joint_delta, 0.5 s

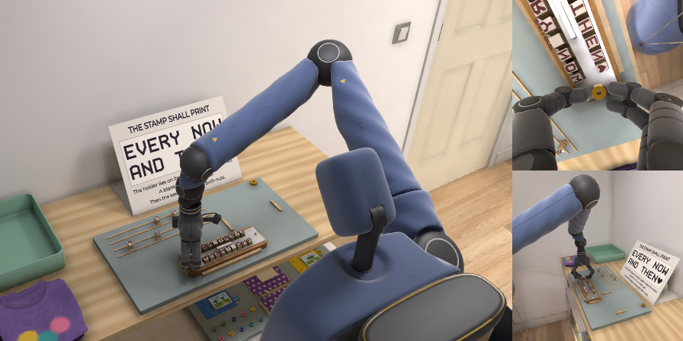R joints 120 10 -119 116 -57 18 39, 617 77 58, 0 0 -100, -90 44 0, 27, tips 0 -26 159, 15 24 160, -15 24 160. Torso joints 550. Base. Camera -499 650 1310, 66 -46 -60, -54 -84 6

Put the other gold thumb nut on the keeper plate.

R514539487494491517452501t500499500i500500500m500500500 B500500500
